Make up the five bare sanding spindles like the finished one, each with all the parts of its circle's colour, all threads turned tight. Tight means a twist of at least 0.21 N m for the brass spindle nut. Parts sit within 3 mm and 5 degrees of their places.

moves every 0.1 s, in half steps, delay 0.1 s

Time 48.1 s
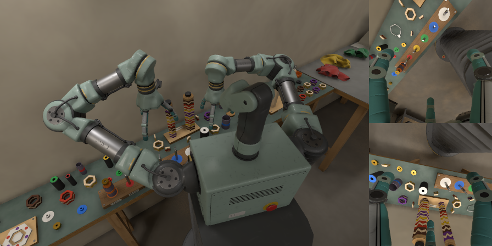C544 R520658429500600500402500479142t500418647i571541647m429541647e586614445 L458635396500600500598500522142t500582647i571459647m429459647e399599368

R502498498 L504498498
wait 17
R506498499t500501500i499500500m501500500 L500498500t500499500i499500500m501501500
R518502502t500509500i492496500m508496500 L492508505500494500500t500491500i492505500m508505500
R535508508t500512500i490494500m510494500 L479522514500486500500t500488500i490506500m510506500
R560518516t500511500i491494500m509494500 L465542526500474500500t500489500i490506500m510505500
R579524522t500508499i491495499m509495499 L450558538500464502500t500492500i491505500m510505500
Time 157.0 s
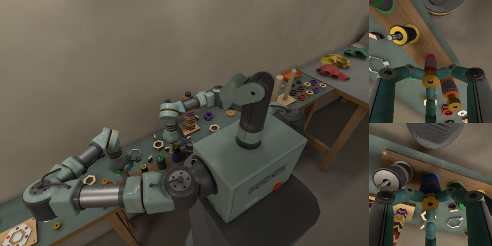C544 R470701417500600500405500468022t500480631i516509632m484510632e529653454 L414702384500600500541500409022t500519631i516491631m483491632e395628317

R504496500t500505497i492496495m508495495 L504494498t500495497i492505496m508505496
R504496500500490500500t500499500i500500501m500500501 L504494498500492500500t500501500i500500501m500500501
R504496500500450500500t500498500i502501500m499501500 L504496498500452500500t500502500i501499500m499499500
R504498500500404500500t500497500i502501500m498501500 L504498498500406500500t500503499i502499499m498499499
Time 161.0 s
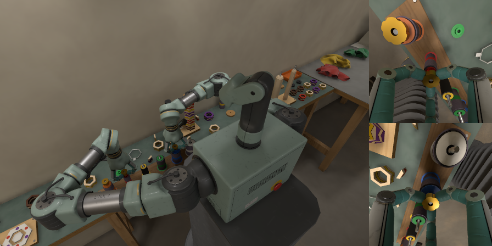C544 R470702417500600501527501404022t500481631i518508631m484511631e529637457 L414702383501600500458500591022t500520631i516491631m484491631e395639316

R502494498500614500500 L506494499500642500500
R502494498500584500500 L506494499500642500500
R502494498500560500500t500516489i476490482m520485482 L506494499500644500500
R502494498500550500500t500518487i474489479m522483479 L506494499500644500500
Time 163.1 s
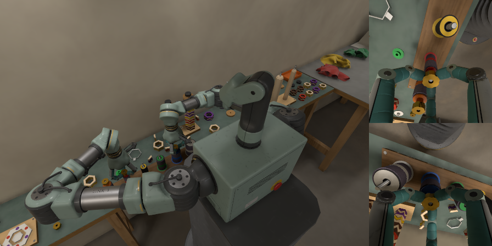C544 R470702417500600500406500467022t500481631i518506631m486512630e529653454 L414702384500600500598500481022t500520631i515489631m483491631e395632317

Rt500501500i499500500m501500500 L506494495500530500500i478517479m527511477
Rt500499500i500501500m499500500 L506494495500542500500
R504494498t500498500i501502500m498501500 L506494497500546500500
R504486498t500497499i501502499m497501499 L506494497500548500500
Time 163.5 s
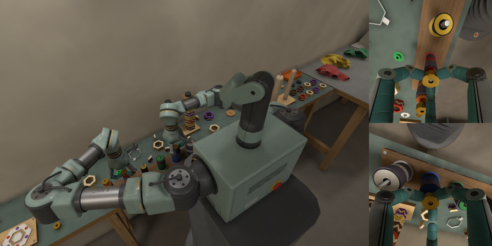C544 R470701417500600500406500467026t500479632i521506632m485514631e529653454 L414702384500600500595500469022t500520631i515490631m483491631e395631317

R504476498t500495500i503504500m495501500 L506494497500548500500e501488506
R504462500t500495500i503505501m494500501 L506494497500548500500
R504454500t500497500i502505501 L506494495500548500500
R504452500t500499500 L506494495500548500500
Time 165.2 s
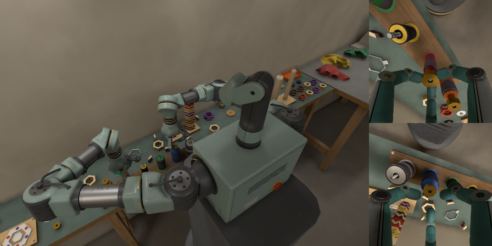C544 R470691417500600500406500467038t500473632i523513632m477514633e528645455 L414702384500600500542500409022t500519631i511484631m483493631e395628318

R551480541502482500500 Lt500501500i501500500m500499500
R568484557502476500500 L506492497t500503500i503500500m500498500
R586490571502468500500m499500500 L504482498t500504499i504500499m499498499
R599494582500464500500 L502466500500498500500t500500499i500502499m502500498
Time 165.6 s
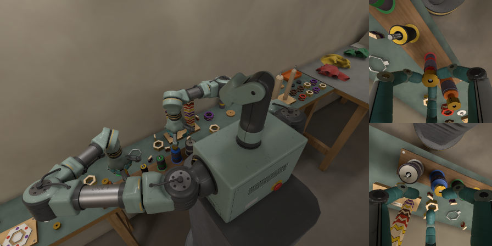C544 R477689423500600501409500459046t500469632i527515632m473516633e535643460 L414701383500600500541500409028t500521632i512482631m480492632e395628318

R606496587500460500500 L493448513500484500500i499501499
R608498589502460500500 L483436526500464500500i499501500
R606500589502460500500 L466444542500440500500t500500501i503503501m500499501
R604500591502460500500 L454464555500424500500i505504502m500498502
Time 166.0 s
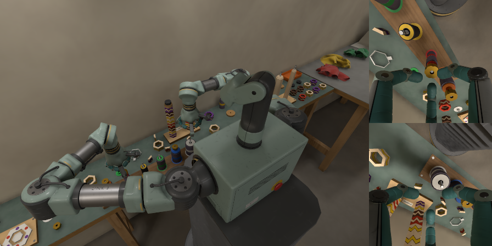C544 R494689437500600501420500440047t500469632i527515632m473516633e556640468 L413694385500600500548500412027t500522631i513483631m481492630e395625318

R604502593502462500500 L442508562500418502500t500501502i505504502m499497502
R601504596502464500500 L438546563500422502500
R595506601502470500500 L441570554500434502500i502502501
R590506605502472500500 L450574543500448500500i501501500
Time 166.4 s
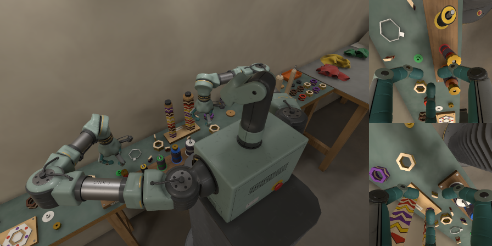C544 R511689453499600502436501424047t500469632i527515632m473516633e579636472 L404693395500600500581500442029t500523632i518487633m481490632e395626326

R582510610500478500500 L461566532500464500500i501501500
R577512615500482500500 L474550523500476502500
R567516620500486500500 L485530512502486502500
R561518622502490502500
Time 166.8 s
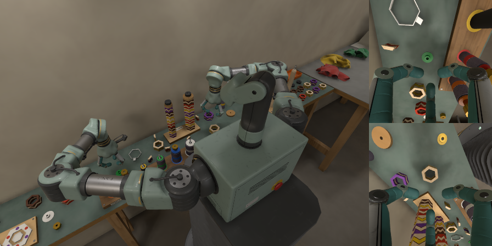C544 R525691472499600502447501415047t500469632i527515632m473516633e596634470 L396705402501600499594499465029t500523633i519489633m481489632e395632333

R554522625
R550524625502498500500
R546524628
R544524626
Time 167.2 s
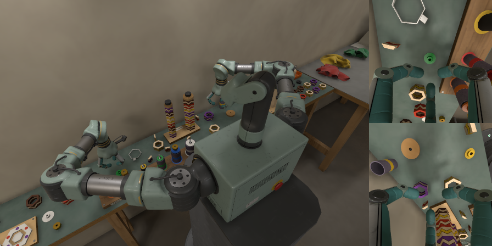C544 R534695493498600502451501413047t500469632i527515632m473516633e602634469 L395707403500600500595500467029t500523633i519489633m481489632e395633333

R541522618
R537520607
R531516585
R523512564
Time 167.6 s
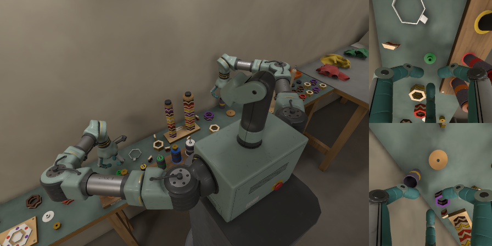C544 R541699514499600502451501413047t500469632i527515632m473516633e598635469 L395707403500600500594500467029t500523633i519489633m481489632e395633333

R514506537
hold
R502498504
hold
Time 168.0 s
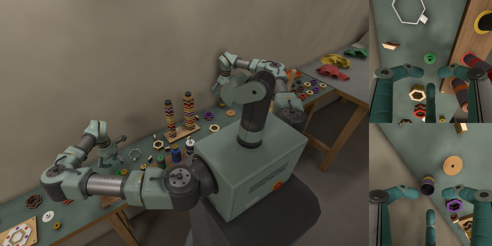C544 R544701523499600502451501413047t500469632i527515632m473516633e594636470 L395707403500600500594500467029t500523633i519489633m481489632e395633333

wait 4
R500496496
hold
hold
hold
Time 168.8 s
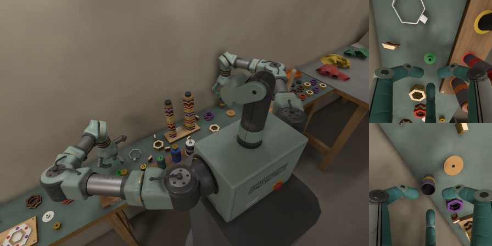C544 R544701523499600503451502413047t500469632i527515632m473516633e594636470 L395707403500600500594500467029t500523633i519489633m481489632e395633333

L500512500
L500528500
L500550500
L500568500
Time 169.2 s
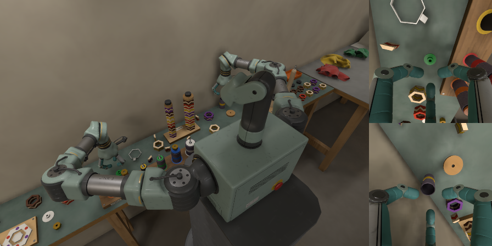C544 R544701523499600503451502413047t500469632i527515632m473516633e594636470 L395710403500600500594500467029t500523633i519489633m481489632e395634333

L500578500
L502580498
L502566498
L502550498
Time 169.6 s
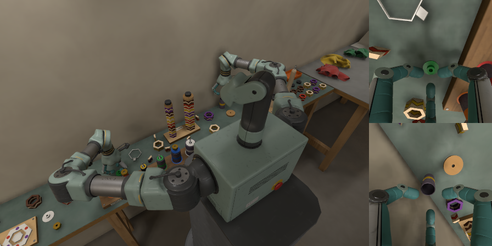C544 R544701523499600503451502413047t500469632i527515632m473516633e594636470 L395723403500600500594500467029t500523633i519489633m481489632e396640336

L502528498
hold
hold
Lt500495500i496502500m504502500
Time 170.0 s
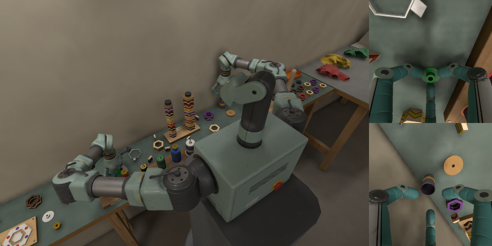C544 R544701523499600503451502413047t500469632i527515632m473516633e594636470 L395729403500600500594500467029t500523633i519489633m481489632e396644337

Li495503500
Lt500495500m504502500
Lt500496500i495503500m504502500
Lt500496500i495503500m504502500
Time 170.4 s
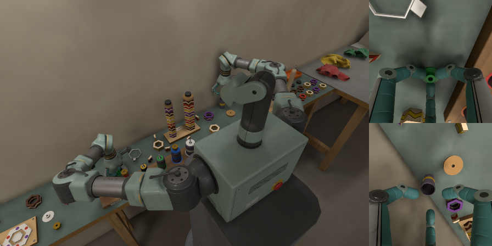C544 R544701523499600503451502413047t500469632i527515632m473516633e594636470 L395729403500600500594500467019t500517633i515491633m484491632e396644337

Lt500496500i495503500m504502500
Lt500500499i499501499m501500499
Lt500498498i496502497m504502497
Lt500496496i493504494m507504494
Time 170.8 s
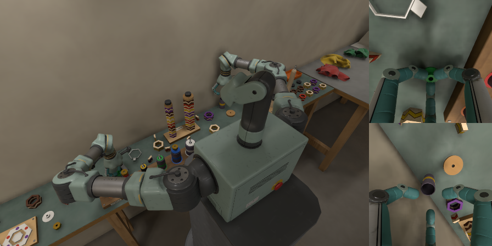C544 R544701523499600503451502413047t500469632i527515632m473516633e594636470 L395728403500600500594500467015t500515633i512493633m486492633e396644336

Lt500494496i491505493m509505494
hold
hold
L502480498
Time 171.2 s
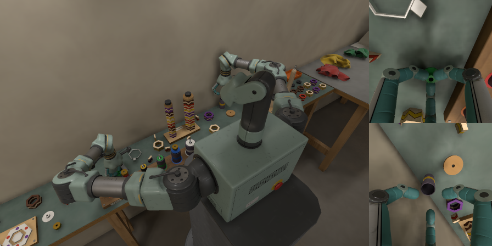C544 R544701523499600503451502413047t500469632i527515632m473516633e594636470 L395729403500600500594500467012t500515632i512494632m487493631e396644336

L502460498
L504430500
L514410499
L542400502
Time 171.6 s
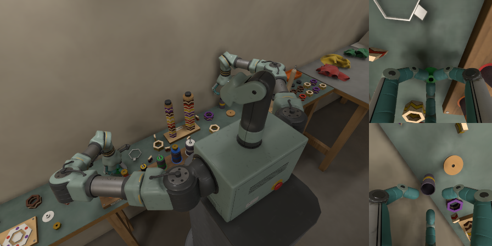C544 R544701523499600503451502413047t500469632i527515632m473516633e594636470 L395722403500600500594500467012t500515632i512494632m487493631e396641336

L577404504
L605414505
L621426505
L627434507
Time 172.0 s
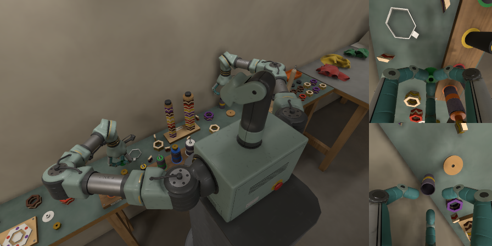C544 R544701523499600503451502413047t500469632i527515632m473516633e594636470 L408706404500600500594500467012t500515632i512494632m487493631e395634335

L631440506
L631442506
L629444504
L623446505
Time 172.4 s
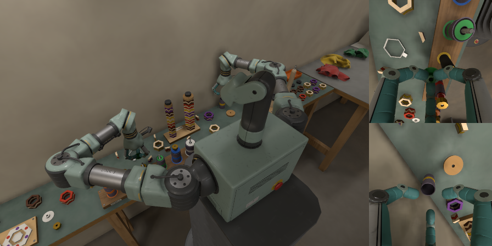C544 R544701523499600503451502413047t500469632i527515632m473516633e594636470 L430696405500600500594500467012t500515632i511494632m487493631e396630342

L613450504
L593460502
L570470501
L540482500i491503495m508505495
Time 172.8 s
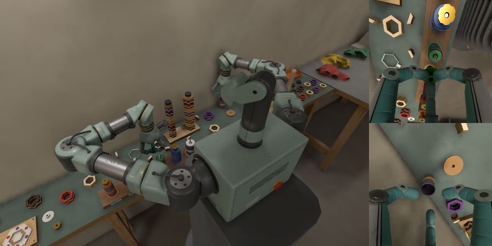C544 R544701523499600503451502413047t500469632i527515632m473516633e594636470 L448688406500600500594500467012t500515632i511494632m487493631e400626354

L518490500
hold
hold
hold
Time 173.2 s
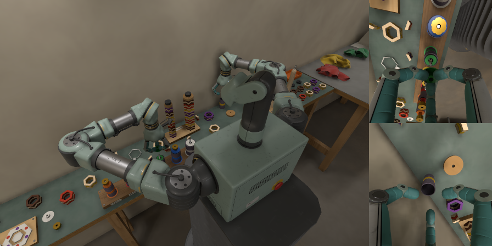C544 R544701523499600503451502413047t500469632i527515632m473516633e594636470 L452687407500600500594500467012t500515632i511494632m487493632e401625358

hold
hold
L500500496
L498500496
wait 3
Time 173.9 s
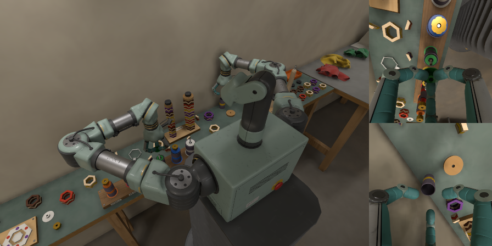C544 R544701523499600503451502413047t500469632i527515632m473516633e594636470 L451687406500600500594500467012t500515632i511494632m487493632e401625357

R500512498 L502508498
R502530498 L502522498
R502554498 L502538498
R502566498 L502544500
R500564498 L502542500
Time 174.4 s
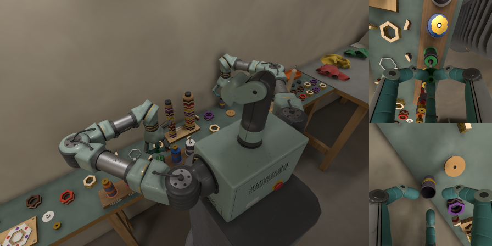C544 R544706524499600503451502413047t500469632i527515632m473516633e593639470 L452690406500600500594500467012t500515632i511494632m487493632e401627358

R500552496t500503501i497498501m504498500 L502534498
R500530496t500504501i496498501 L500528496
Rt500503500i496498500m504497500 L500522496
Rt500506500i495497500m504497500 L500514498
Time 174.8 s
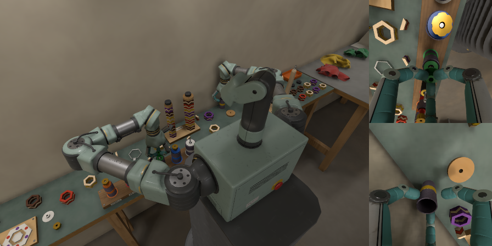C544 R544716524499600502451502413042t500471633i525514633m475514633e592644470 L452697407500600500594500467012t500515632i511494632m487493632e401631358

Rt500501500i495497500m500499500
Ri495497500m499500500
Ri495497499 L500498498
Ri495497500
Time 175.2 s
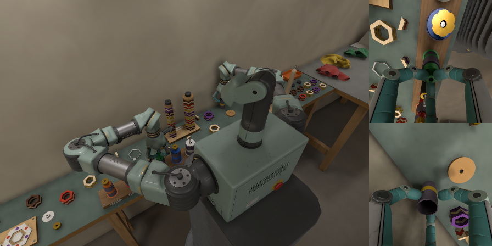C544 R544716523499600503451502413036t500473633i520511633m476514633e592644470 L452699407500600500594500467012t500515632i511494632m487493632e401633358

Ri495498500
Ri496498500
Rt500503499i498499498m504498498
R500488498t500506497i496497496m508496496 L502504498
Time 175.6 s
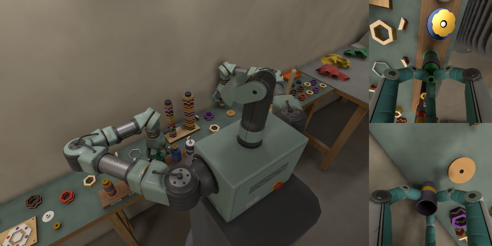C544 R544716524499600503451502413033t500472633i515509633m475514633e592644470 L452699407500600500594500467012t500515632i511494632m487493632e401633358

R500470498t500508496i493496494m511494494 L502516498
R500442496 L502524498
R499416494t500505498i496498498m506495497 L500526496
R495392487 L500520496
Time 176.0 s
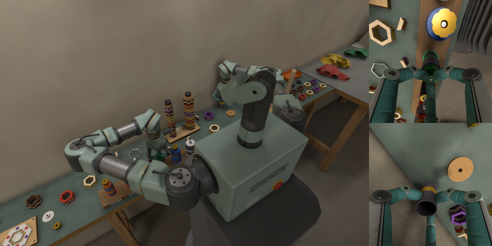C544 R544713524499600502451502413030t500474632i514508631m477514632e592642470 L452702407500600500594500467012t500515632i511494632m487493632e401634358

R485378475 Lt500496498i494503496m507504495
R475374454 Lt500498499i497502498m504502498
R463382436 Lt500500499i499500500m501500500
R451394417 L500498498t500501500i501499500m499499500
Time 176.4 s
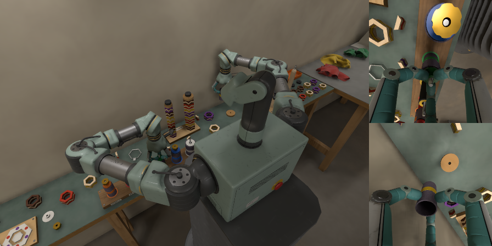C544 R542694520499600503451502413030t500474633i515508632m477514632e595632470 L452704407500600500594500467013t500515632i511494632m487493632e401636358

R441408404t500506497i495497497 Lt500503500i502498500m498499500
R437422396498498500500m507494496 L500490498t500504500i503498500m497498500
R434432390t500507496i494496496m508493496 L500472498t500505500i506496500m496497500
R432436389 L493450493t500507500i508495500m494496500
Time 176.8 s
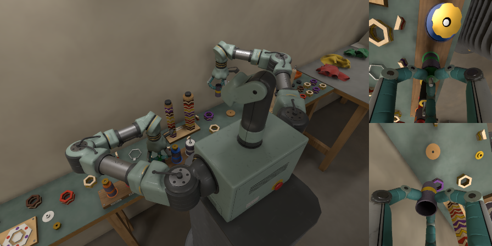C544 R533678506499600503451502413030t500474633i514508631m477514632e596624470 L452704407500600500594500467018t500518632i513492632m484492632e401636358

R432438387t500506497i495497497m507494497 L480430486500498500500t500508500i509495500m493496500
R432440387i496498498m506494497 L456430468500494500500
R431442385t500505497m505495497 L426442450500490500500m497498500
R429448385 L402462430498486500500
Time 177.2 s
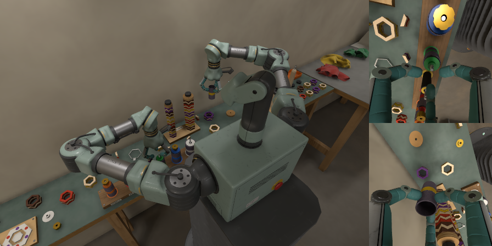C544 R522668487499600503452502413030t500474633i514508631m477514632e591618470 L449695405500600500595500468036t500527632i522487632m478488632e400629354

R425454385i497498498 L389478421500486500500
R421466386 L385488420500486500500
R417478386e399498497 L385494422500486500500
R416492388e393508493 L385498422498484500500
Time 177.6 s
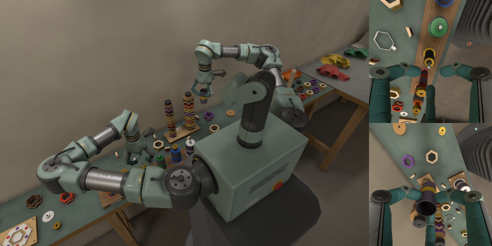C544 R509660468499600503452502413031t500474632i515508631m477513632e579614470 L431690393500600500597500476039t500528632i524486633m476487632e395626332

R414504390500498500500e384516488 L385498422498484502500
R412516393e383518482 L385500422498484502500
R410526395e383522476 L387500422500486502500
R411534397e380530469 L387506422500486500500
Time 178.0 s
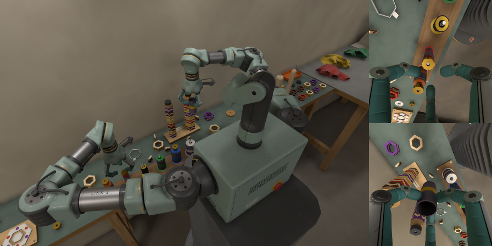C544 R494660449499600503452502412031t500474632i515508631m477513632e560616468 L411690380501600500599499485039t500528632i524486633m476487632e395627311

R411538399 L389512421500486500500
R411540401 L389520423500488502500
R411542401 L389528425500488502500
R411542401 L391536425498490502500
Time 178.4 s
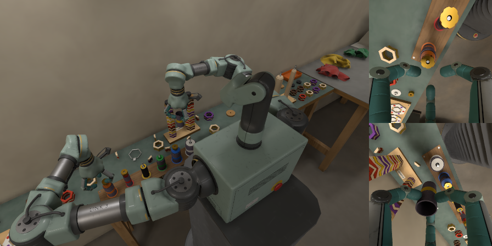C544 R478666432499600503452502412031t500474632i515508631m477513632e540620462 L391692367501600500600499493039t500528632i524486633m476487632e399629296

R411542401 L394542427498490502500
R413538405 L400548430500490502500
R420536410 L409548435500492502500
R431530423 L422544444500494502500
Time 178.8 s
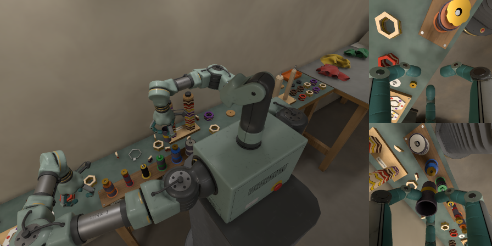C544 R462674415499600503452502412031t500474632i515508631m477513632e521625451 L372700354501600500600499499039t500528632i524486633m476487632e401632290

R445524437 L439534456500496502500
R465516457 L461522470500496502500
R484508478 L480510486
hold
